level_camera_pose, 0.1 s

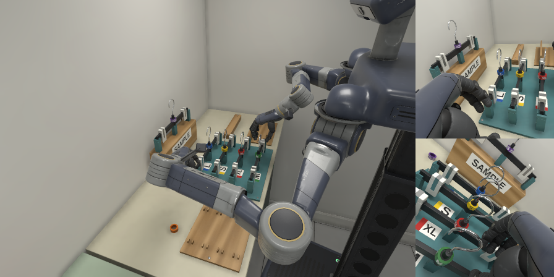R 210 549 886, -7 100 3, -93 -8 36, 31, tips 15 23 125, 21 69 125, 4 70 125, -13 70 122, -28 72 109. L -53 506 638, 43 83 34, 29 23 -93, 38, tips 15 -20 124, 24 -73 125, 6 -73 126, -10 -40 66, -22 -39 59. Base. Camera 698, -2 52 85, 100 3 0
R552637471493600503407492536031t500500500i500500500m500500500r500500500l500500500 L487626410543583534529523407038t500500500i500500500m500500500r500500500l500500500 B500500500

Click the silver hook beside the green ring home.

R555633482493600502407493536044t500491500i500510500m500509500r500510500l501508500 Lt499500500i500499500l501500500
